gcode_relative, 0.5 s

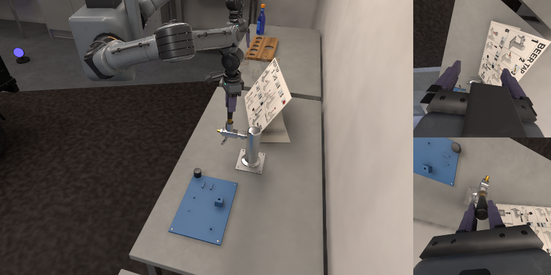R 488 -184 282, 0 0 -100, -27 96 0, 27. L 544 265 353, 12 -11 -99, 99 4 11, 94. Base. Camera 415 -1165 942, -2 76 -64, 100 2 -1

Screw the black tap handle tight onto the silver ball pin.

T1 G91 G1 X0.1 Y-0.1 Z-0.1 A-0.1 B0.0 C1.9 S38.4
